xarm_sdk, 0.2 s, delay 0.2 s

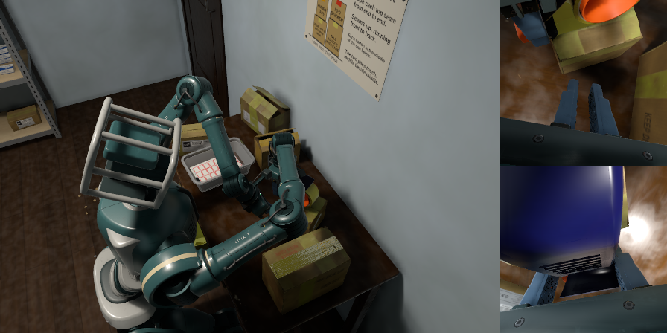R 483 43 891, 1 -2 -100, -88 -48 0, 58. L 396 -37 906, 55 0 -84, 0 -100 0, 14. Base. Camera 43 -683 1895, 28 63 -73, 91 -42 -2
right.set_servo_cartesian([482.7, 43.0, 890.6, 180.0, -1.5, -61.3])
right.set_gripper_position(446)
left.set_servo_cartesian([395.7, -36.8, 905.6, 179.8, -33.1, -0.1])
left.set_gripper_position(112)
base.move(0.0, 0.0, 0.0)

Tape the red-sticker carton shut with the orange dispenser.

right.set_servo_cartesian([489.9, 29.6, 882.4, 180.0, -1.1, -61.3])
right.set_gripper_position(370)
left.set_servo_cartesian([391.5, -34.8, 904.5, 179.7, -33.0, -0.1])
base.move(-0.1, 0.1, 0.0)
